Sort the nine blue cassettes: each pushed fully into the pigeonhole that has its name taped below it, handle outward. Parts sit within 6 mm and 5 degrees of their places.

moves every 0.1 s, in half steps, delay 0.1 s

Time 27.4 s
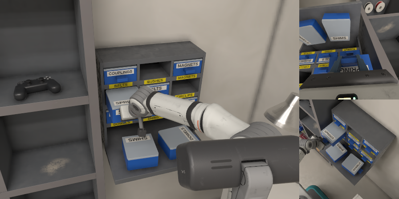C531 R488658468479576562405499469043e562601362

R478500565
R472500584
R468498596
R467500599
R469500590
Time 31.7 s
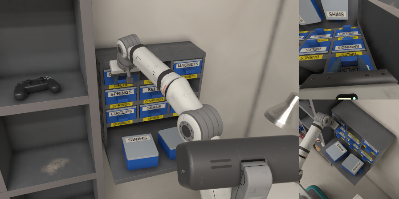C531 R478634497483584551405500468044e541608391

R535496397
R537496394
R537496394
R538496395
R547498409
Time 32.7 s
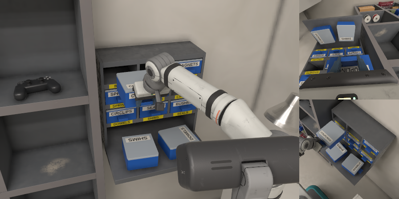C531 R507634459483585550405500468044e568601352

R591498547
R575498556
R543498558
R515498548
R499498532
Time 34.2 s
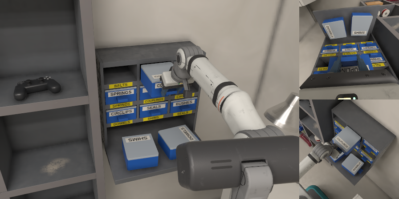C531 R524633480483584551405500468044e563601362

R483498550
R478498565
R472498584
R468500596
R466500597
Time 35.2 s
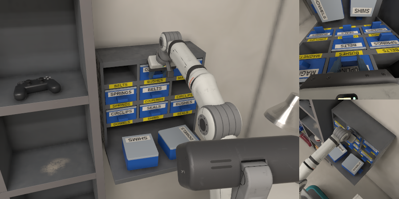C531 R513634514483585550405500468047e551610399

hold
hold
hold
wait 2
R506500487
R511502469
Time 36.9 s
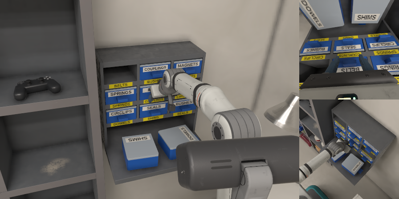C531 R514659510479575562405500468062e556604384

R489498531
R496498515
hold
hold
R500500500
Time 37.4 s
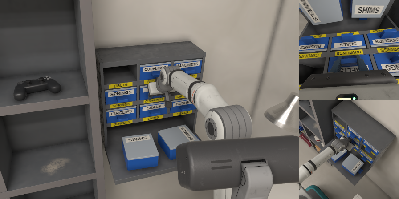C531 R513659514479576562405500468043e554606389

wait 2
R504498485
R511496469503502501500
R521496441
R527496417
R533496401
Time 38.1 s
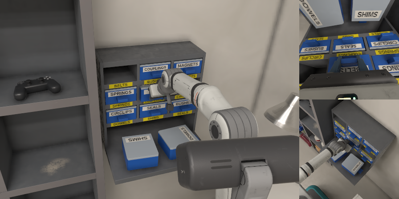C531 R515659507480575563405500469043e557604382

R535496397
R536498399
R533498399
R525492400
R511484404
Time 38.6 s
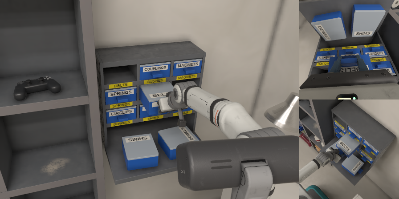C531 R524658478480575563405500469043e567601351

R480470422
R447456442
R423444460
R414440468
R412438472
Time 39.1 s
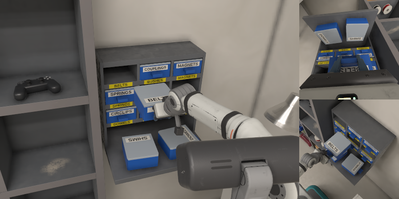C531 R516649462480575563405501469043e573602343

R411440475
R417446490
R425456509
R444474525
R469486530
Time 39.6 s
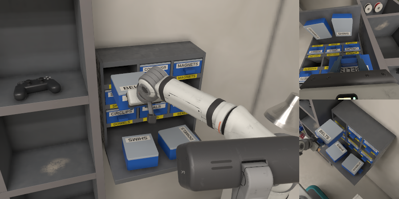C531 R492635459480575563405501469043e567601356

R487494523
R494496513
R497498507
hold
hold
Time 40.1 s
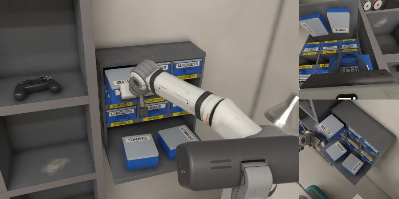C531 R489634463480575563405500469043e565601359

R500498500
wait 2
R498500511
R494500523500498500500
R491500533
R488500537
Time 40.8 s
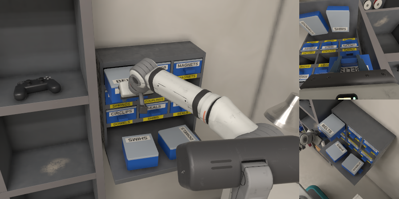C531 R488634467479575562405500468043e563601360

R483498547
R478498565
R472500584
R466500597
R465500600
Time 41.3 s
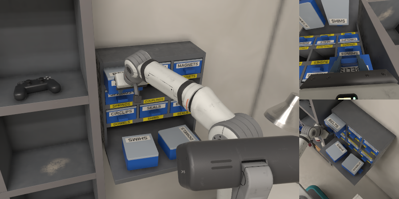C531 R482634486480576562405500468043e551603377

R470500592
R478498568
R487500542501500502518
R495498518
R499498506
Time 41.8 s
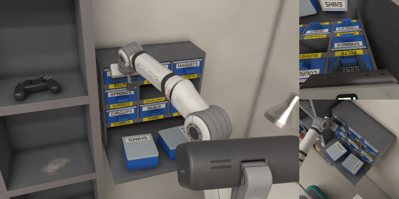C531 R477634502479575562405500468051e542608390

hold
hold
hold
R504500485
R512500468
R526498449499500498500
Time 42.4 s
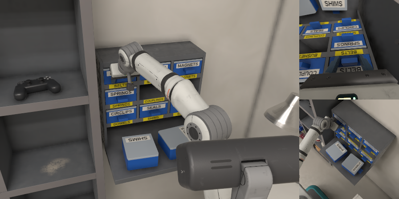C531 R477635501479575562405500468061e543608390

R543498445
R566500469493500497500
R587498500491500497500
R598500524488500496500
R602500531487500494500
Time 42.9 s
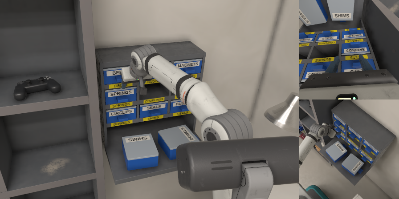C531 R491634493480578560405500468061e551603379

R601498533487502494500
R591500540488502496500
R558502551491500497500
R522500562
R496502563
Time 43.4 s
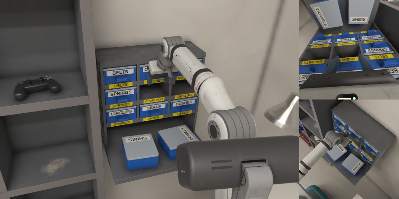C531 R515634504483585550405500468061e554606390

R487500552500502500471
R489498531
R493500514
hold
hold
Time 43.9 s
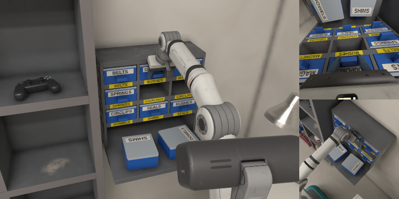C531 R513634514484585550405500469045e551610399

hold
hold
hold
R506498487
R512496468502498499500
R523496437
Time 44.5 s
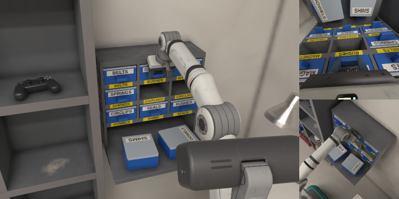C531 R513634513484585550405500469044e551609398

R530494415
R533496399
R534496396
R536496395
R536498395
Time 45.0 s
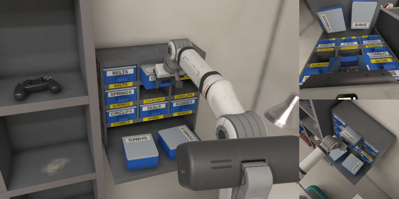C531 R520634491484585551405501468044e559602374

R535510400
R529526414
R519558442
R510584472
R501592504
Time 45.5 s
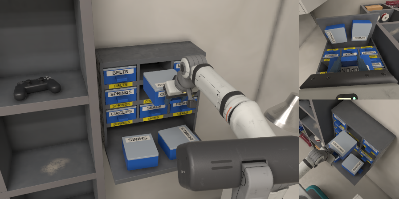C531 R528640468484585551405501468044e567601350

R493582526
R487554535
R486524536
R491506525
R496500515
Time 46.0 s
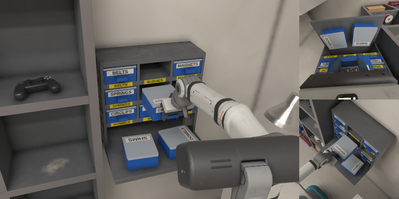C531 R526657473484585550405501468044e565601355

R498496508
hold
hold
hold
R498500511501500502500
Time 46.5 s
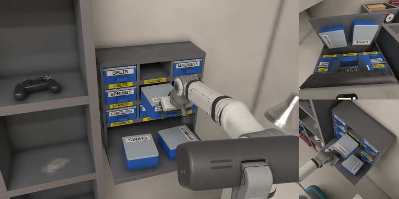C531 R526658475484585550405501468044e565601357

R494500523
R491500533501502502500
R488498537
R483498547
R478498565
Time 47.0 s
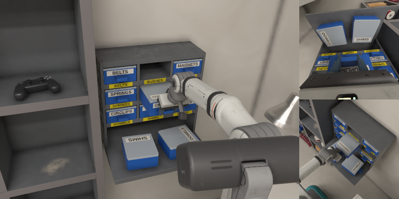C531 R523658484483585550405500469044e562601366

R472500584
R466500597
R465500600
R469500590
R477498566
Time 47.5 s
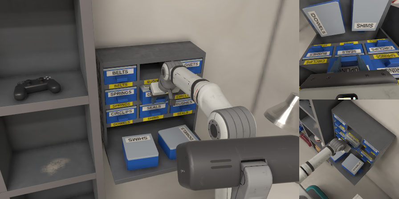C531 R516659506484585550405500469044e556604385

R485498543501498502518
R493498519
hold
hold
hold
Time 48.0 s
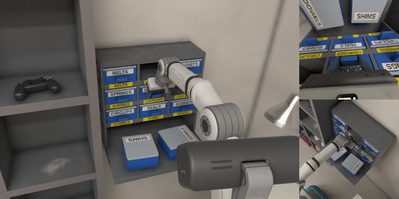C531 R513658514483585550405499468062e552608395

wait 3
R504500488
R510500472
R522502450
R535508441
R553522460
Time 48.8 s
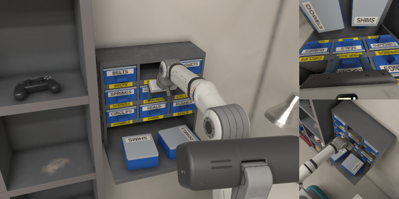C531 R516659507483585550405499468062e556605386

R567536489
R577550514
R580556523499502498500
R584558528
R583556531
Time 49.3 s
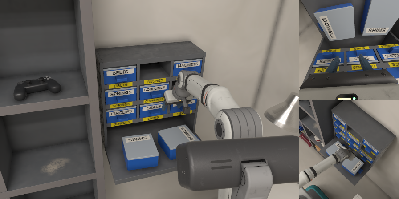C531 R533669506483585550405499469062e559604385

R579554532
R569548536
R541536547
R513520559
R493508558
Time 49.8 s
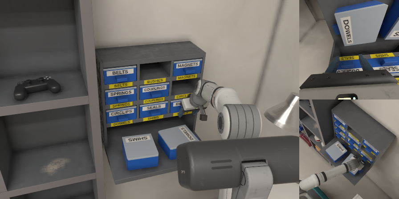C531 R551683517483585550405499469062e563609398

R488502547502500499471
R490498528
R494498513
hold
hold
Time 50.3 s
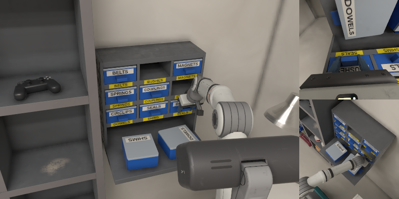C531 R549683525484585550405500469045e562611405

hold
hold
hold
R504496485
R509496467
R520496436501500502500
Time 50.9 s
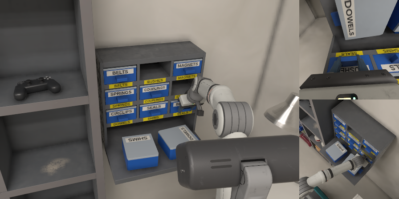C531 R550683522484585550405500469044e563610402

R529496414
R535494397
R536496395
R536498395
R536496395
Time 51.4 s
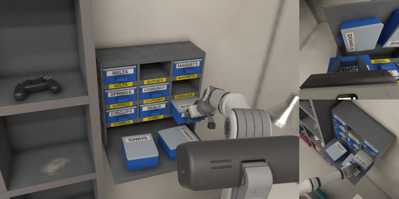C531 R558683499483584551405500469044e565604383

R526486399
R509472408
R481448431
R456426452
R440412470
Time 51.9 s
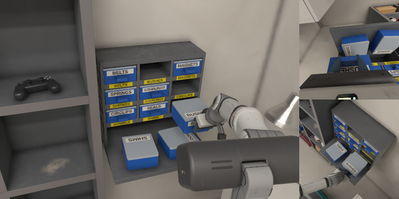C531 R559675477483585551405500469044e564601358

R434408477
R433408479
R433408479
R433408479
R435410481
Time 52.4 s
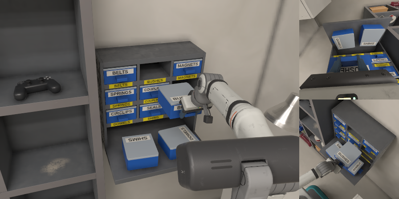C531 R542651470484585550405500469044e565601348

R433418494
R437428510
R453454527
R471476532
R486490526
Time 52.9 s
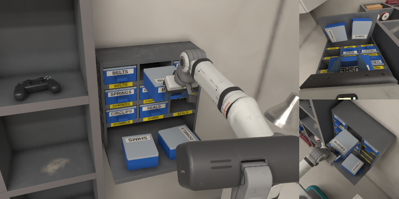C531 R527634472484585550405500469044e566601354

R494496516
R497498507
R498498504
hold
hold
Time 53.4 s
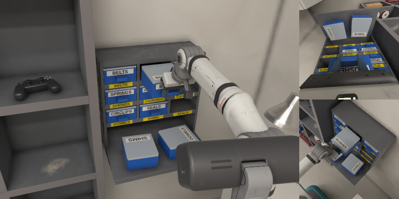C531 R525633476483585550405500469044e564601358

hold
R498498511
R496500522
R491500533502498499500
R488498537
R484498549
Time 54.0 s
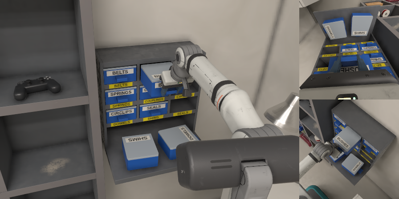C531 R524634480483585550405500468044e563601362

R477500563
R472500584
R466498597
R465500600
R468500593
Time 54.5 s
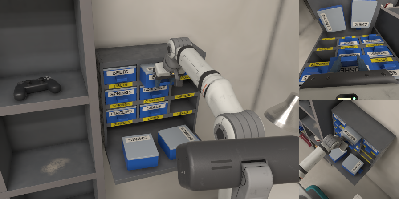C531 R517634501484585550405501468044e555605387

R476498569
R485500543501500502518
R495500518
hold
hold
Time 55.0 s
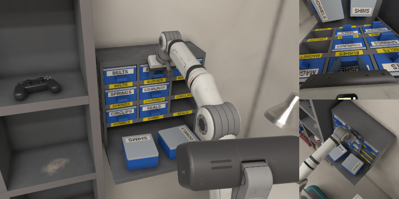C531 R513634514483585550405500469050e551610399

hold
hold
hold
hold
R504500485
R509500467
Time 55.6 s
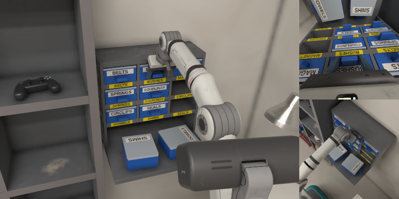C531 R513634514483585551405500469062e551610399

R515504442
R511514430
R489538440503500501500
R463560459506500501500
R445580474506500501500
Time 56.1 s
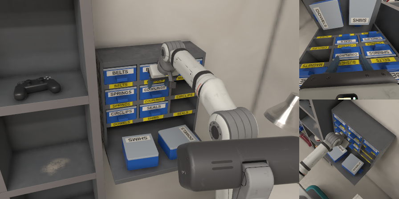C531 R512641499483583553405500468062e555604382

R440584478506500501500
R437586477507500503500
R435586478507500503500
R436586480507500503500
R436586480507500503500
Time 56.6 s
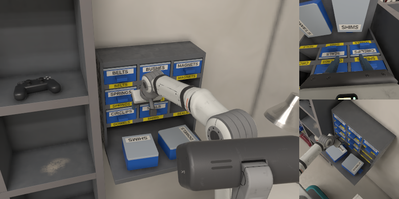C531 R495664494481580558405501469062e552603380

R437586482507500503500
R438580486507500503500
R446562509
R456540534
R468520550501500502500
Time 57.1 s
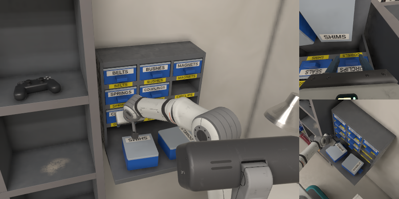C531 R481682493480577561405501469062e546606384

R479506548501500502471
R489498531
R496498515
hold
hold
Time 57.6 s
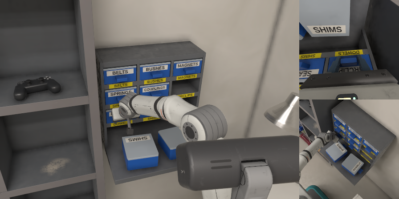C531 R477683501480576561405500469047e540609393

hold
hold
hold
R506498487
R511496469502500499500
R521496441
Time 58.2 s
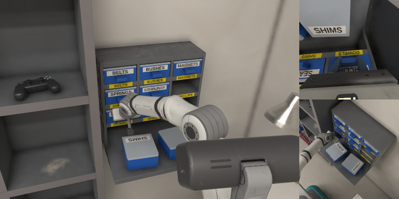C531 R477683500480576562405500469043e541609392

R528496419
R534496403
R535496397
R535498397
R536498399
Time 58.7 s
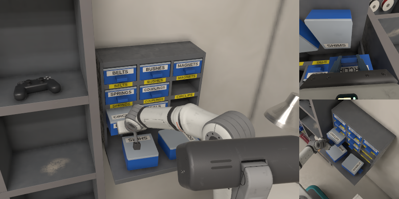C531 R486683474480576562405501469043e554602372

R542496405
R552492420
R571482455
R587474490
R595468516
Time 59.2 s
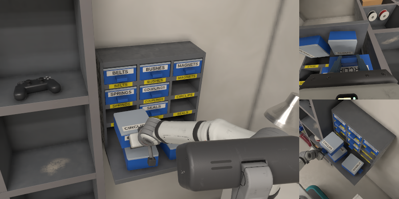C531 R499680458480576562405501468043e566601357

R596464530
R598464536
R600464535
R600464535
R598464536
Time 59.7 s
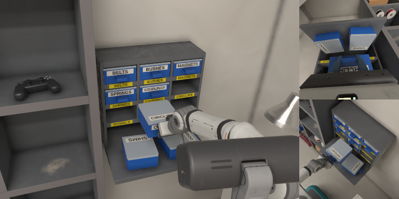C531 R525671465480576561405500468043e570602345

R598464536
R600464535
R600464535
R596466537
R581470547
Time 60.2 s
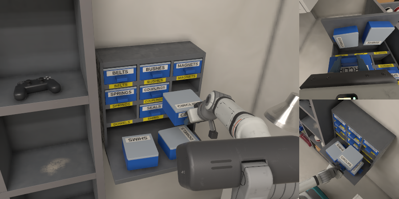C531 R554661475480576561405500468043e564602346

R562476557
R532486556
R509492542503500501500
R498496526
R497496514
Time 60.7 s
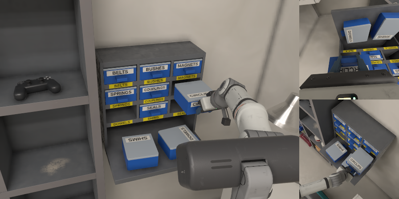C531 R562658487480576562405500469043e564601358

R498498508
hold
hold
hold
R495500511
R491500523498500501500
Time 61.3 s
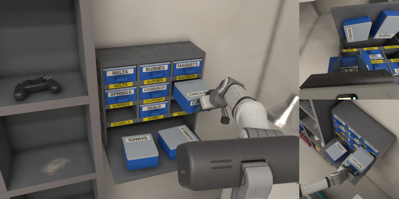C531 R562658488480576562405500469043e564601360

R489500531
R488500537
R482498548503500501500
R478500565
R472500584
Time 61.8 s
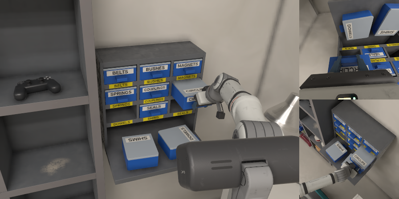C531 R558658498480576561405500469043e565601372

R468498596
R467500599
R469500590
R475498567
R484500542500500500519
